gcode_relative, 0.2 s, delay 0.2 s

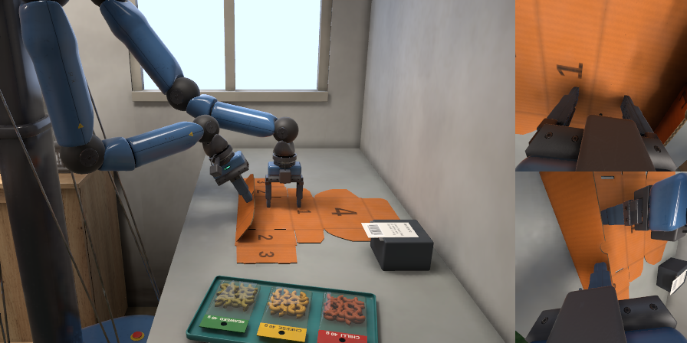R 476 -11 68, 50 0 -87, 87 0 50, 0. L 583 71 15, 0 0 -100, -100 1 0, 79. Base. Camera 493 -1216 568, 1 94 -33, 100 -1 0

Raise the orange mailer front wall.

T1 G91 G1 X-29.9 Y-2.7 Z10.4 A0.5 B0.1 C-1.5 S1.3
T2 G91 G1 X0.0 Y0.0 Z0.0 A0.0 B0.0 C0.0 S80.0
